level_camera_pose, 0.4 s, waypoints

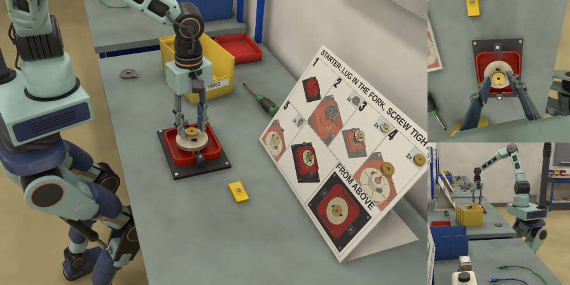R -56 649 864, 0 100 0, -86 0 -52, 46. Base. Camera 729, 0 63 78, 100 0 0
R486662466500600500414500448046 B500500500

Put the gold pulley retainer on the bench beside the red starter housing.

R486662466500600500414500448025
